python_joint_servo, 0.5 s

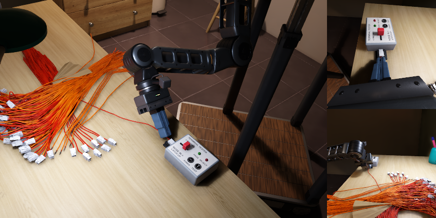R joints -117 37 78 98 14 -106 78, 407 570 23, -50 56 -66, 60 78 21, 1. Torso joints 304. Camera 388 1179 697, 4 -72 -69, -98 -15 10
arm.servo_j([-2.037, 0.639, 1.353, 1.715, 0.237, -1.858, 1.363])
arm.gripper.move(0.001)
torso.move(0.304)

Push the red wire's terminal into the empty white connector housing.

arm.servo_j([-2.045, 0.635, 1.341, 1.730, 0.210, -1.855, 1.376])
arm.gripper.move(0.000)
